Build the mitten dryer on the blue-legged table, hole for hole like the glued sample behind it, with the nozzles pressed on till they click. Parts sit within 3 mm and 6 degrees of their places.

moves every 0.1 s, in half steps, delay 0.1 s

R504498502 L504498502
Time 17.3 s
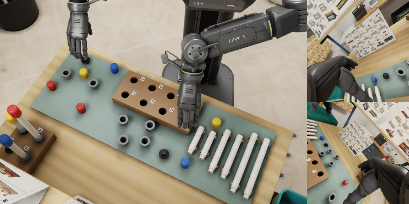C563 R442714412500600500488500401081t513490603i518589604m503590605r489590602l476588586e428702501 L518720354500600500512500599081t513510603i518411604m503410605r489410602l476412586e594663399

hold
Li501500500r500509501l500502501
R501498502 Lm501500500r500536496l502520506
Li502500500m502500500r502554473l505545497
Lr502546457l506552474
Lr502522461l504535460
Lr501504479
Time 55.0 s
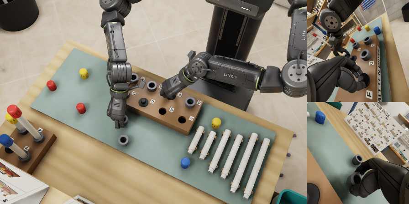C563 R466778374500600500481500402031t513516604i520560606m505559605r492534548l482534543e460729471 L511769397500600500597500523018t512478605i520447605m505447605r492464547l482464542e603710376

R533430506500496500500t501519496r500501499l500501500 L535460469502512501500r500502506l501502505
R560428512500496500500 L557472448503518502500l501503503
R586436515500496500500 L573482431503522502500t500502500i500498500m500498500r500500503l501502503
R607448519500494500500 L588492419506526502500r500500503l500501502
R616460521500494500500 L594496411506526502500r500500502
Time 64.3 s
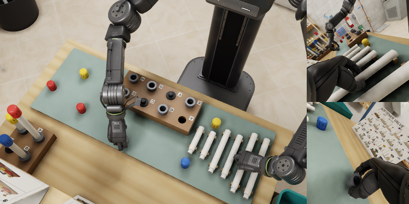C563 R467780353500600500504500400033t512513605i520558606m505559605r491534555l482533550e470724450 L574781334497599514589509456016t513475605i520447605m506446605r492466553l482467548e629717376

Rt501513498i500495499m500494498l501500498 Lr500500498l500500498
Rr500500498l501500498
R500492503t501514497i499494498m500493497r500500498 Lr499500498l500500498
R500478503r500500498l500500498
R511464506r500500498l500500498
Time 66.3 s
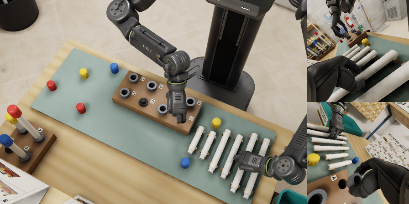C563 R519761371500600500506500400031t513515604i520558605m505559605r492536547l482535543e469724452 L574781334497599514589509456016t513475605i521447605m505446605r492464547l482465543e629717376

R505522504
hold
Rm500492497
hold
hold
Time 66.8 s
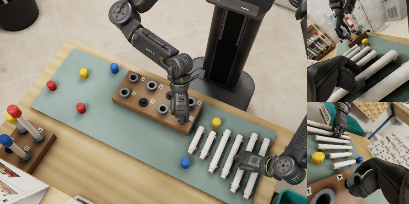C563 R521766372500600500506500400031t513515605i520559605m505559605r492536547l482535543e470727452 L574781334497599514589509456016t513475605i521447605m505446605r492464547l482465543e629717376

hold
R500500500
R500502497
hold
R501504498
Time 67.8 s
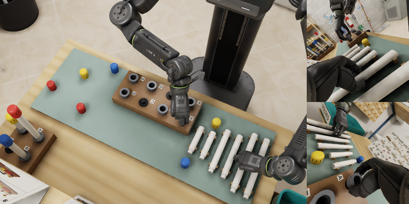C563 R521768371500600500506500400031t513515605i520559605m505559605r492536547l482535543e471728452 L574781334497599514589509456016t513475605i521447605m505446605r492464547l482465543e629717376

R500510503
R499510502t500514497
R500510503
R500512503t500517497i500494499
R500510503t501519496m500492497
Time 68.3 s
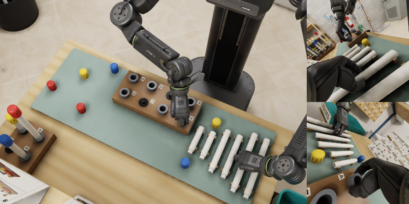C563 R521770371500600500506500400031t512514604i520558605m505558605r492536547l482535543e471729453 L574781334497599514589509456016t513475605i521447605m505446605r492464547l482465543e629717376

Rt501516497i500495499
Rt501514497m500493497
Rm500492498
hold
hold
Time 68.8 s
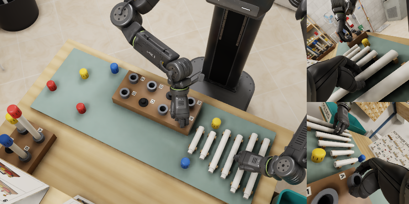C563 R521771371500600500506500400031t512515604i520558605m505559605r492536547l482535543e471729453 L574781334497599514589509456016t513475605i521447605m505446605r492464547l482465543e629717376

R499502502t500507499i500498499m500496498 L500484503t502486496
R499506502t500499500i500499500m500500499e500496497 L499470507497502500500t502487497i498508498m500506498
Ri500501500m500501500 L490454522492504507500t502488497i498507498
R500500503t500499500i500502500m500502500 L479448542486506514500t501489497m500505498e565476508
R500486503t500499500i500503500m500503500 L465448569480510522500e578478514
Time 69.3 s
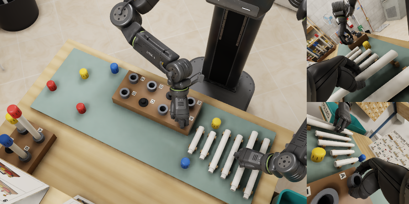C563 R521772371500600500506500400034t512512604i521559605m505560605r492536547l482535543e471729453 L573776336496599511588509454017t513476605i520447606m505447605r492464547l482465543e632715376

R499470504t500498500i500503500m500503500 L452450592476512527500t501489497i499506498m500504498e579482520
R491456511500494500500t500494500i500510500m500508500r500500502l500499503 L443452610473514530500t501490497e572486522
R480452522500488500500m500508500r500499503 L438454617472514532500e559492522
R459460539500478500500t501498500i499507500r500498506l501498505 L435456620472514532500r500499500e546494519
R438472558500470500500t501504500i499499500m500499500l500500503 L434458618472514532500t501490498m500503499e532498515
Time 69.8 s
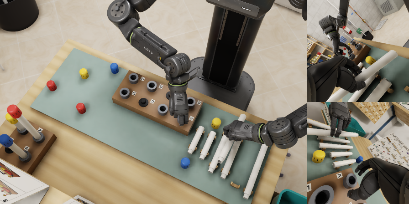C563 R519765373499600500510500401049t512507604i521569605m505568605r492535549l481534545e469726453 L562767355477597493581516444017t513476605i520447605m505447605r492464547l482465543e649711381

R419484576501462498500m500498500r500500503 L432458617472516532500r500500501e517498508
R409490589501458498500r500500502l500500501 L427458613471516533500
R402494594501456498500r500500502l500500501 L420458607471516533500i500505499l500500501
R401496595501454498500 L413458599471514533500
R400496594501454498500l500500501 L406456592471514533500
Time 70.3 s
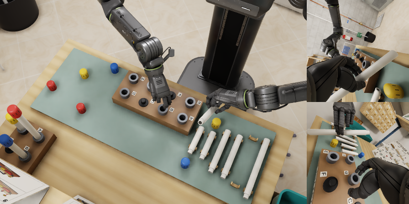C563 R501762389500600500538500408043t513512604i520567605m505567605r492534554l482534548e455719472 L546758377454586476571519432017t513476605i520447605m505447605r492464548l482465543e653710382

R400496594501454498500r500500501l501499502 L400456581471516533500e433502472
R400496594500454500500 L393456573471516533500
R401496595500454500500l501500501 L389456562469516532500
R401496595501454498500 L384456553469516532500
R402496593501454498500 L381458540469514532500
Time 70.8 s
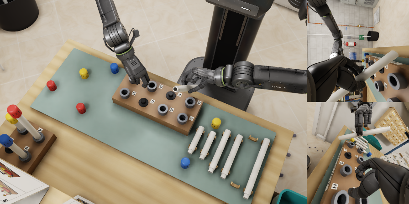C563 R480761409499600500567500426043t513512604i520567605m505567605r492534556l482533550e449712496 L523748392434567466558517421017t513476605i520447606m506446605r492464548l482465544e639712377

R405496590501454498500 L377460529471514533500
R411498585500458500500 L376460521471514533500
R422500576500462500500 L375462515469514532500
R434506567502466501500 L375462513469514532500
R448516553503472500500 L380464509469512532500
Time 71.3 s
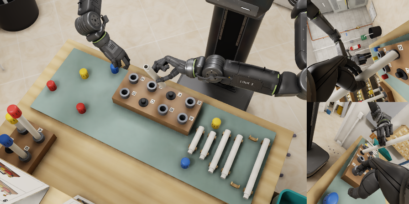C563 R461761427500600499587499450042t513512604i520567605m505567605r492534556l482533550e449707509 L495740397417542462546511412017t513476605i520447606m506446605r492464548l482465544e616718376

R463524540503478500500 L387468510471512530500
R478526524502486501500 L400476507474510526500
R491522511502492501500 L413486507478510524500
R499516504 L435504504482508519500
L459520503486506514500
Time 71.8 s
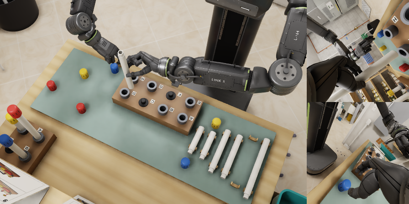C563 R454766433500600500592500462042t513512604i520567605m505567605r492534556l482533550e450707510 L472734399408518464537502407017t513476605i520447606m506446605r492464548l482465544e594713379

L480528502
R504498501 L493526502
hold
hold
hold
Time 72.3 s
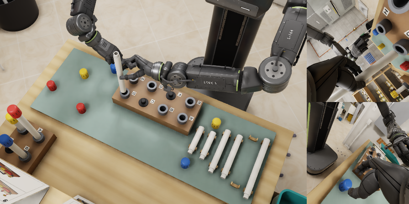C563 R454767434500600500592500462042t513512604i520567605m505567605r492534556l482533550e450708510 L468739399407512466535500406017t513476605i520447606m506446605r492464548l482465544e588714381

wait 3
R506498499 L506500499
R506496499
hold
L504498501
hold
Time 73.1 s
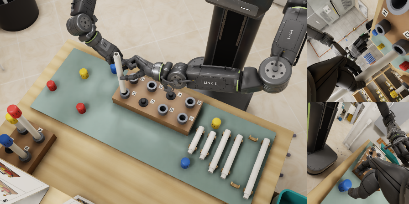C563 R454766433500600500592500462042t513512604i520567605m505567605r492534556l482533550e450708509 L468739399407512465535500406017t513476605i520447606m506446605r492464548l482465544e588715381

hold
L504500501501500498500
L504502501
L503504502
L503504502
L503506502
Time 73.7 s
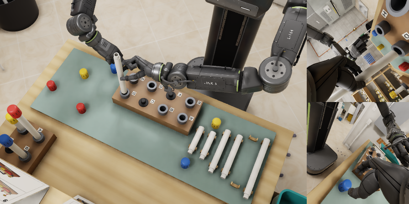C563 R454766433500600500592500462042t513512604i520567605m505567605r492534556l482533550e450708509 L468740399407513466535500406017t513476605i520447606m506446605r492464548l482465544e588714381

L503506502
L503508502
L503508502
L504506501
L504506501
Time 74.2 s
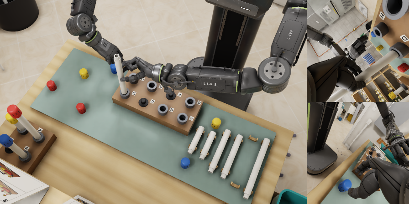C563 R454766433500600500592500462042t513512604i520567605m505567605r492534556l482533550e450708509 L468742399407513466535500406017t513476605i520447606m506446605r492464548l482465544e588716382

L504504501
L503504502
hold
L502500501
hold
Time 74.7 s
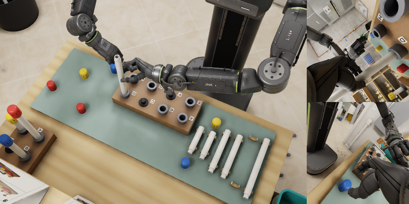C563 R454766433500600500592500462042t513512604i520567605m505567605r492534556l482533550e450708509 L468743399407513466535500406017t513476605i520447606m506446605r492464548l482465544e588716382

hold
hold
L504508501t500489497i499507498m500504499
L504518501t500484495i498509497m500506498
L503528502t501483495i498510497m499507498
L503528502t500487497i499508498m499505498
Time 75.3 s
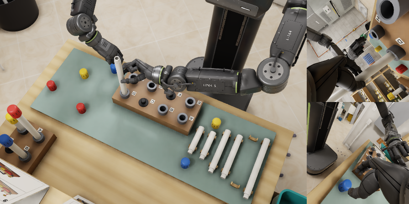C563 R454766433500600500592500462042t513512604i520567605m505567605r492534556l482533550e450708509 L468745399407513466535500406016t513476605i520447606m506446605r492464548l482465544e588717382

L503524502t500496499i500502499m500502499
L504516501t500501500i500499500m501499500
Lt500502500i500498500m501498500
L506502502t500502500i500498500m500498500
L516498505t500502500i500497500m500497500
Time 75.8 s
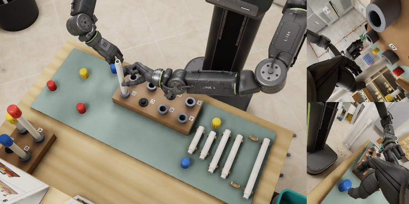C563 R454766433500600500592500462042t513512604i520567605m505567605r492534556l482533550e450708509 L468749399407513466535500406020t513478605i520445606m506445605r492464548l482465544e588720383

L530494511503500500500t500505500i500494500m500494500r500500501l500500501
L553492514507498495500t500506500i500492500m500493500r500502503l500501503
L572490512512494489500i500494500r500503503
L593490502518490481500i500497500r500501505l501501504
L603490490526488474500t500499500i500501500m499501500
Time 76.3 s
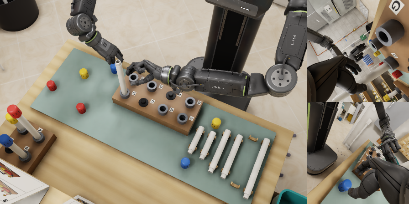C563 R454766433500600500592500462042t513512604i520567605m505567605r492534556l482533550e450708509 L479748401409520464538503407034t512484605i520437606m506437605r492467551l482466547e600725381

L610490478528486471500l501501502e597494481
L609494469532486469500r500500502l500501502e596474479
L606498460532486469500l500500501e590454477
L603502451533486468500l500500501e581430475
L599504443532486467500r500500501
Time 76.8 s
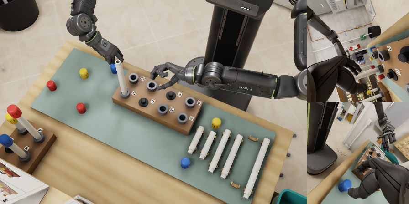C563 R454766433500600500592500462042t513512604i520567605m505567605r492534556l482533550e450708509 L500748395419545462548513413031t513482605i520439606m505439605r492466555l482467550e617723378

L597506436532486467500
L593510431532484467500
L590510429532484467500
L587512426532484467500
L587514423533486468500
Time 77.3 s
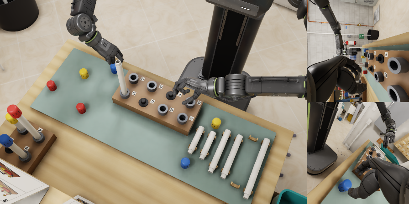C563 R454766433500600500592500462042t513512604i520567605m505567605r492534556l482533550e450708509 L521751381437571468561519423031t513482605i520439606m505439605r492466555l482467550e632708375

L584516421533486468500
L582516420533484468500e528496507
L580516418531484468500e520486503
L582518417531484468500e510486500
L580518418531484468500
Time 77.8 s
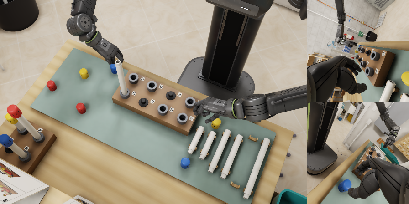C563 R454766433500600500592500462042t513512604i520567605m505567605r492534556l482533550e450708509 L539756364459589481573520435031t513482605i520439606m505439605r492466555l482467550e641708377

L579518417532484467500
L579518417532484467500
L578520419531484468500
L571522427528486471500
L562526435524488473500e456498488
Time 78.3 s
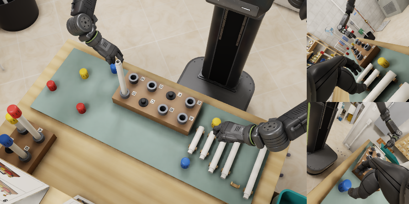C563 R454766433500600500592500462042t513512604i520567605m505567605r492534556l482533550e450708509 L556760347482598500584515448031t513482605i520439606m505439605r492466555l482467550e640707377

Re498496493 L548530449520490475500
L534534463516492480500
L519532479510494487500
L509526492
L504516498501498496500
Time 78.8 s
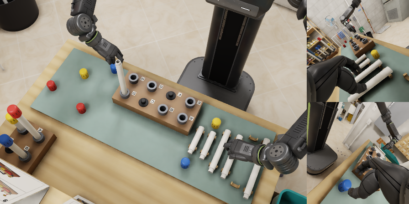C563 R454766433500600500592500462042t513512604i520567605m505567605r492534556l482533550e449707509 L565767338496599513589510455031t513482605i520439606m505439605r492466555l482467550e632708375

hold
hold
hold
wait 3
R502518501 L500518503
R502538501 L499538504
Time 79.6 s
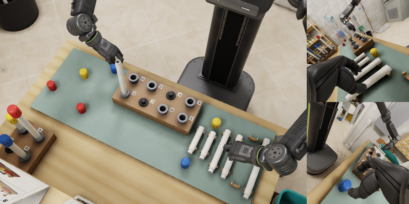C563 R454766433500600500592500462042t513512604i520567605m505567605r492534556l482533550e449707509 L565769338497599513589508455031t513482605i520439606m505439605r492466555l482467550e631709375

R504554501 L496554505
R503556500t500503500i500497500m500498500 L495556503t500495500i500504500m500503500
R502546501t500505500i500495500m500495500 L498546503t500493500i500506500m500505500
R502534501 L499534504t500493500i500507500m500505500
R503518502t500504500i500495500m500495500 Lt500494500i500507500m500505500
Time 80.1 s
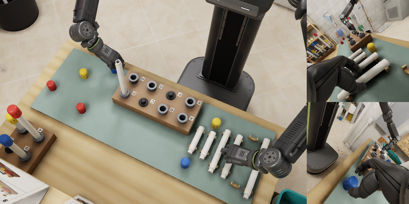C563 R454776433500600500592500462038t513514604i520564605m505565605r492534556l482533550e450711507 L564779338497599514589508455025t513479605i520442606m505441605r492466555l482467550e627714375

R503508502t500504500i500495500m500495500 Lt500494500i500507500m500505500
Rt500504500i500495500m500495500 L502502501t500499499i499502499m500505500
Rt500504500i500495500m500495500 Lt500494498i499504498m500501499
Rt500504500i500495500m500495500 Lt501488496i499506498m500503498r500500498l500500499
Rt500502500i500498500m500499500 Lt502482494i499509497m500505497l500500498
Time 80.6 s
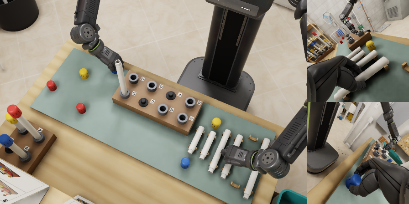C563 R455779433500600500592500462027t513519605i520558606m505558605r492534556l482533550e450712507 L564781339497599513589508455018t513477605i520446606m505446606r492466555l482467550e626716376

Rt500508498i500497499m500497499r500500498l500500499 Lt502482494m500507497r500500497l501500498
Rt501515496i499494498m500495498l500500498 Lt501483495i498510497l501500498
Rt501516496r500500497 Lr500500498l501500498
Rt501516496i499491498m499492497l500500498 Lr500500498
Rr500500498l501500498
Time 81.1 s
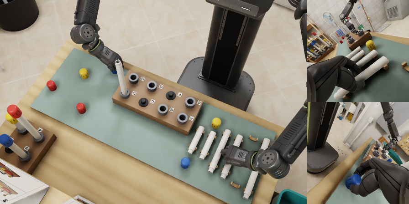C563 R455779433500600500592500462024t513520604i520556605m506557605r492534554l482533549e450712507 L564781339497599513589508455016t513475605i520446606m505446605r492466552l483467547e626716376

Rr500500498 Lr500500498l500500498
Rr500500498l500500498 L503492502t501486496i499509498m500506498r500500498
L503478502499500502500t501487496i499508498m500505498r500500498l500500498
Rr500500498l500500498 L499460507495502506500t501488496i499507498r500499498
L493440515487506513500t501489497m499504499l500499499e542466498
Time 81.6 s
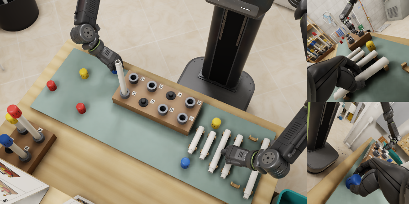C563 R455779433500600500592500462023t513520604i520556606m505557605r492534551l482533546e450711507 L564779339497599513589509455016t513475605i521446606m506446605r492467549l482467545e628714376

L481430531480510522500l500499499
Rr500501498l500501498 L467426548473512527500r499499499
L456432562471514530500t502489497i499506498l500499499
L448438571469516532500
L443446578471516533500t502490498r500499500
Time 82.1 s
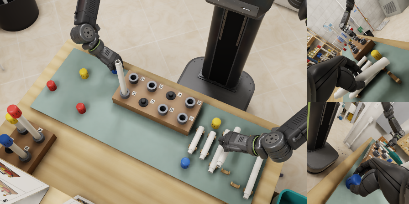C563 R455779433500600500592500462023t513520604i520556606m505557605r492534548l482534544e450712507 L558767345483599499584513448017t512475605i520446606m505445605r492465548l482466543e639709377

Rr499501499l500501499 L439452579471516533500
L438458581471514533500e518498507
L437462583470516535500i499506499m500503499e512498504
L438464584470516535500t501490497
L438466584470516535500
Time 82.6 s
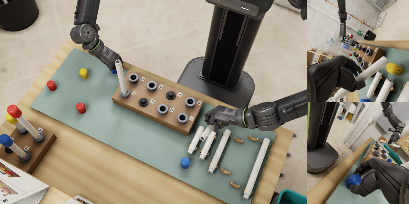C563 R455779433500600500592500462023t513520604i520556606m505557605r491535547l482535542e450711507 L544756361460590480574519435017t513475605i520446606m505446605r492464548l482465543e646707379

L437466583469516532500
L437466583469516532500
L437466583469516532500e470498489
L437466583470514535500e460488486
L435468581470514535500e451488484
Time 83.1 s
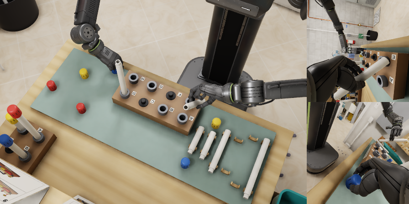C563 R455779433500600500592500462023t513520604i520556606m505557605r491535547l482535542e450712507 L530749377438571467561518423017t513475605i520446606m505446605r492464548l482465543e643708378

L435468584471516533500e452518490
L434468583469518532500e450564501
L434470580469516532500e447592512
L430474572468514533500
L423478564468514533500
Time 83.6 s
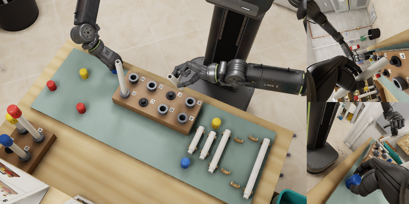C563 R454779433500600500592500462023t513520604i520556606m505557605r491535547l482535542e450711507 L514742394420546463548513413017t513475605i520446606m505445605r492464548l482465543e632715376

L421488554469514532500
L421502542471512530500
L435518527474510526500
L458534515481508521500
L481540508487506513500
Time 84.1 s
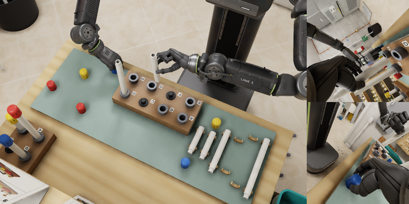C563 R454779433500600500592500462023t513520604i520556606m505557605r491535547l482535542e450711507 L497739405409519464537503407017t513475605i520446606m505445605r492464548l482465543e617729380

L495536503
L502524501
hold
hold
L502500501
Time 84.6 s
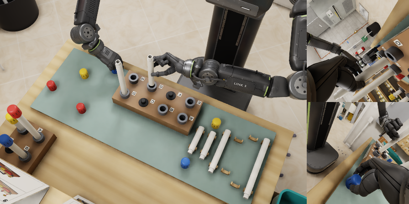C563 R454779433500600500592500462023t513520604i520556606m505557605r491535547l482535542e450711507 L494746406407512466535500406017t513475605i520446606m505445605r492464548l482465543e615732382

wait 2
L503500500
Rt502515496i498491497m501493498r500501500 L502500501502500501500
L500502500
L500502500503500502500
L502504501
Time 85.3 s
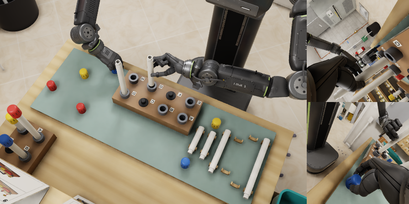C563 R454779433500600500592500462024t513520604i520556605m506557605r491536547l482535542e450711507 L494746406407512466535500406017t513475605i520446606m505445605r492464548l482465543e615732382

L502504501
L503506502
L502508501
L503508502
L503508502
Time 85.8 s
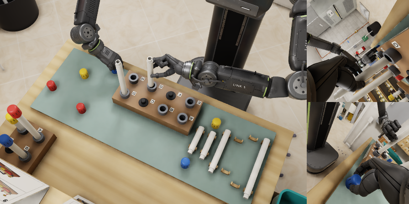C563 R454779433500600500592500462024t513520604i520556605m506557605r491536547l482535542e450711507 L494748406407511466535502406017t513475605i520446606m505445605r492464548l482465543e614733383

L503506502t500491498m500504498l500500501
L503506500
L503506500
hold
hold
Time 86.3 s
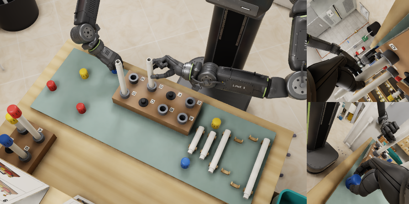C563 R454779433500600500592500462024t513520604i520556605m506557605r491536547l482535542e450711507 L494749406407511466535502406017t512476605i520446606m505446605r492464548l482465544e614733383

L502500501
hold
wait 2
Rt503519495i499490497m499492497 L504510501t501488497i499507498m500504498
R502496501t503523493i498488496m499489496 L504520501t502480494i498511496m500508497
R502484501t503524492 L503528502t503475490i498514495m500511495
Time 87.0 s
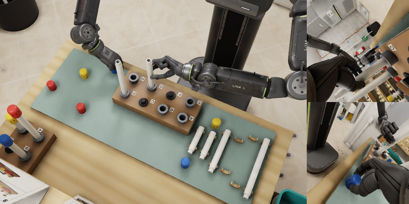C563 R454779433500600500592500462024t513520604i520556605m506557605r491536547l482535542e450711507 L494750406407512466535502406017t512476605i520446606m505446605r492464548l482465544e614734383

R503468500500502500500t502521494m500490497 L503528502500500500500t502481494i498510497m500508497
R513446493500510500500 L502522501t501494498i499503499m500503499
R525430484500518500500 L503516500t500501500i500499500m499499500
R542414472500526500500 Lt500502500i500498500m499498500
R557404464500532500500t502523493m500490496 L506502502t500502500i500498500m500497500
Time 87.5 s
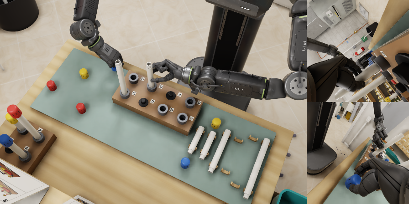C563 R456771432500600500590500457023t514520605i519555605m505556605r491536547l482535542e450709509 L494756406407512466535502406018t512476605i520446606m505446605r492464548l482465544e614736384

R568396457500538500500t502525492i499487496m500489495 L518500507t500502500i500497500m500497500
R571392452498540499500 L532496511501500498500t500506500i500494500m500494500r500501501l500500501
R574392449498540499500 L550492514506496492500t500507500i500492500m500493500r500502503l500501503
R576392450498538499500 L563490514514494486500i500494499m500496500r500502503
R576392450498538499500 L571490508522490479500i500498499r500501505l501502504
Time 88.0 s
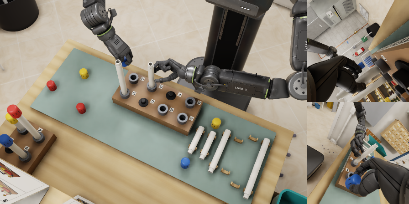C563 R469750423500600500576501435023t514520605i520555605m506556605r491536547l482535542e449704510 L498756407407513465535502406030t512481605i520440606m505439605r492465549l482466545e618737385

R574392452498540499500e493482451 L574490497527488473500t501499499i500501499m500502500r500500504l501501503
R571398452500538500500e493480441 L569492481529486470500i500502500e559482496
R566406456500536500500 L565496467532486467500r500500502l500500502
R560418461498532499500 L555500454532486467500
R553430466498528499500 L545500444532484467500r500500501
